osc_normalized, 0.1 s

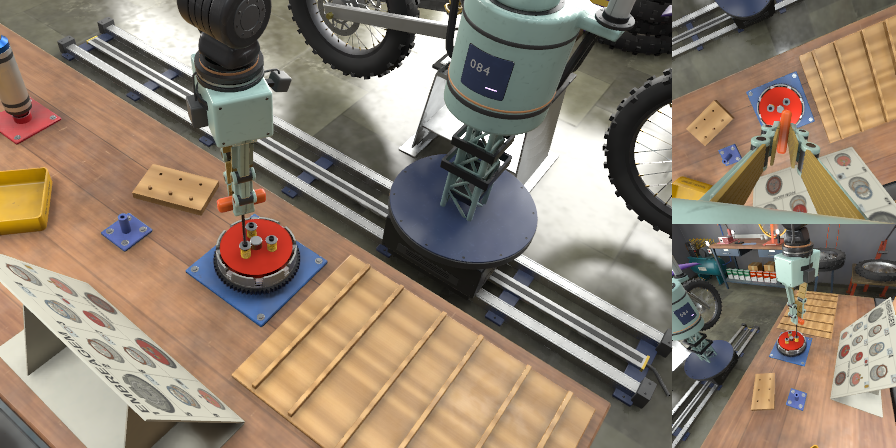R 959 -46 217, -1 0 -100, 50 87 0, 16. Base. Camera 1454 472 960, -55 -37 -75, -61 79 6

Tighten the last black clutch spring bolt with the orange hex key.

[-0.003, -0.002, 0.000, 0.001, 0.001, -0.239, 0.99, 0.000, 0.000, 0.000]
